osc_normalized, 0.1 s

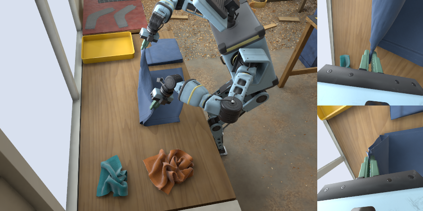R 615 -74 231, 42 5 -90, -90 -11 -43, 4. L 577 355 143, 52 6 -85, -84 -11 -53, 8. Base. Camera 604 1267 1198, -4 -66 -75, -100 6 0

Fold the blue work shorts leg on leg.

[-0.054, -0.009, -0.050, 0.006, -0.006, 0.000, 0.89, -0.029, -0.001, -0.025, 0.008, -0.013, 0.000, 0.92, 0.000, 0.000, 0.000]
